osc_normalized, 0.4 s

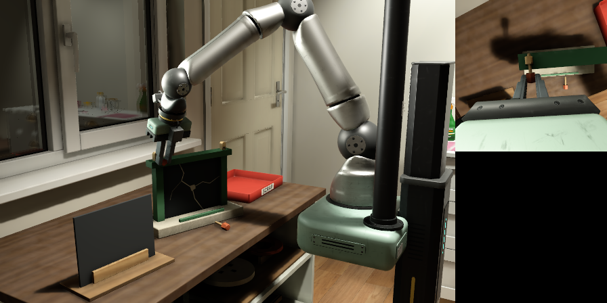R 505 243 218, 33 -12 -94, -33 -94 0, 17. Camera -326 1251 515, 52 -83 -21, -85 -53 0

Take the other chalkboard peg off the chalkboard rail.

[-0.363, 0.131, -0.103, 0.000, 0.000, 0.000, 1.00]
